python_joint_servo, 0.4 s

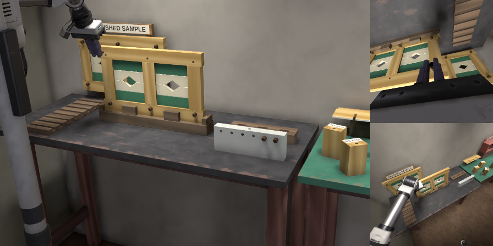R joints -74 106 83 115 89 72 136, 748 106 274, 40 0 -92, 1 100 1, 11. Torso joints 672. Base. Camera -528 -890 630, 82 43 -37, 45 -89 -4
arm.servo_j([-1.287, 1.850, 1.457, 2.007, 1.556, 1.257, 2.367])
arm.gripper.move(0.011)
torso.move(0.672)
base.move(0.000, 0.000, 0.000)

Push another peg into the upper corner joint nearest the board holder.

arm.servo_j([-1.266, 1.829, 1.495, 1.968, 1.585, 1.239, 2.387])
arm.gripper.move(0.000)
